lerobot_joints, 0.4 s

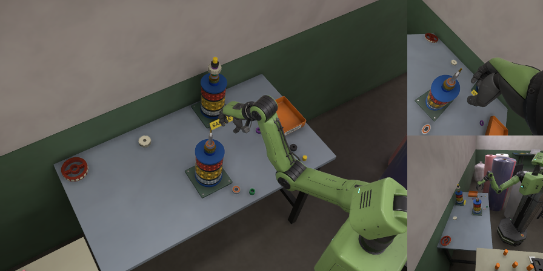R joints 53 3 99 -112 1, 633 -185 355, 6 -3 -100, 100 -6 6, 35, tips 15 22 125, 24 71 126, 6 72 126, -10 40 66. Torso joints 663. Base. Camera 123 600 1590, 37 -45 -81, -76 -65 2
{"j1.pos": 53.2, "j2.pos": 3.2, "j3.pos": 99.3, "j4.pos": -112.2, "j5.pos": 1.0, "grip.pos": 36, "thumb_x.pos": 14.9, "thumb_y.pos": 22.2, "thumb_z.pos": 124.6, "index_x.pos": 24.2, "index_y.pos": 71.4, "index_z.pos": 125.9, "middle_x.pos": 6.4, "middle_y.pos": 72.2, "middle_z.pos": 125.8, "ring_x.pos": -10.0, "ring_y.pos": 40.4, "ring_z.pos": 66.1, "t1.pos": 663.1, "forward.pos": 0.0, "left.pos": 0.0, "turn_left.pos": 0.0}

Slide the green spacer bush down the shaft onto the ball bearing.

{"j1.pos": 36.6, "j2.pos": 5.1, "j3.pos": 113.0, "j4.pos": -110.0, "j5.pos": 3.1, "grip.pos": 36, "thumb_x.pos": 15.0, "thumb_y.pos": 22.0, "thumb_z.pos": 124.6, "index_x.pos": 24.1, "index_y.pos": 71.5, "index_z.pos": 125.9, "middle_x.pos": 6.4, "middle_y.pos": 72.3, "middle_z.pos": 125.8, "ring_x.pos": -10.0, "ring_y.pos": 40.4, "ring_z.pos": 66.2, "t1.pos": 663.1, "forward.pos": 0.0, "left.pos": 0.0, "turn_left.pos": 0.0}
